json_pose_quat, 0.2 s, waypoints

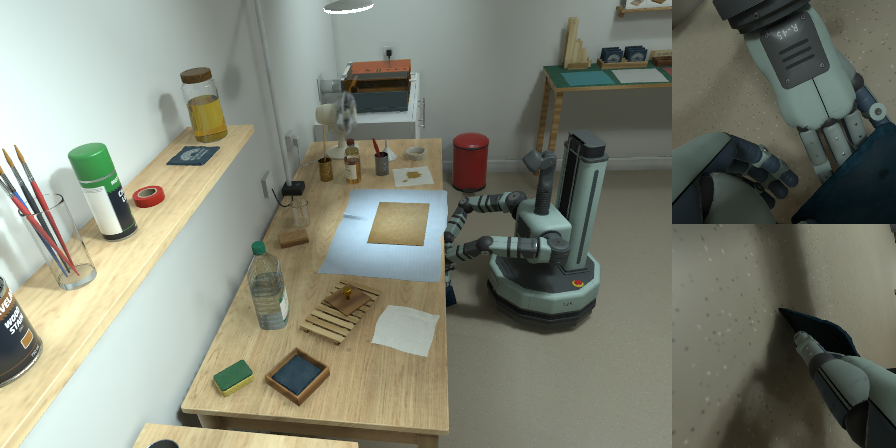R 474 -167 35, 28 -17 -94, 10 98 -15, 24, tips 46 87 62, 22 118 84, 4 130 82, -15 122 82. L 520 -90 90, -10 32 -94, -29 90 34, 29, tips 12 -19 104, 18 -60 105, 3 -61 105, -11 -61 102. Base. Camera 1059 1869 1858, -2 -84 -54, -99 9 -10
{"right": {"position": [0.474, -0.167, 0.035], "rotation": [0.147, 0.037, 0.985, -0.083], "gripper": 0.024, "thumb": [0.046, 0.087, 0.062], "index": [0.022, 0.118, 0.084], "middle": [0.004, 0.130, 0.082], "ring": [-0.015, 0.122, 0.082]}, "left": {"position": [0.520, -0.090, 0.090], "rotation": [0.025, 0.153, -0.973, -0.169], "gripper": 0.029, "thumb": [0.012, -0.019, 0.104], "index": [0.018, -0.060, 0.105], "middle": [0.003, -0.061, 0.105], "ring": [-0.011, -0.061, 0.102]}, "base": [0.000, 0.000, 0.000]}

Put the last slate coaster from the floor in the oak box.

{"right": {"gripper": 0.023, "thumb": [0.047, 0.087, 0.062], "index": [0.023, 0.120, 0.081], "middle": [0.004, 0.130, 0.084], "ring": [-0.015, 0.121, 0.082]}, "left": {"position": [0.516, -0.085, 0.085], "rotation": [0.023, 0.140, -0.976, -0.166]}}
